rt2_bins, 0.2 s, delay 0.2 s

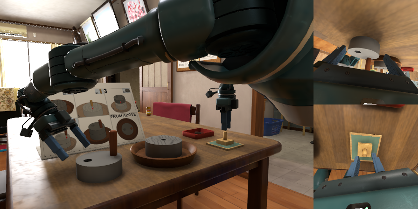R 419 -265 801, -1 -1 -100, 31 -95 1, 35. L 518 314 788, -47 -45 -76, 69 -72 0, 110. Base. Camera -124 472 978, 81 -58 -10, -58 -82 -1

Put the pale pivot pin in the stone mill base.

0 128 128 121 128 128 128 182 128 128 128 128 128 128 0 128 128 128
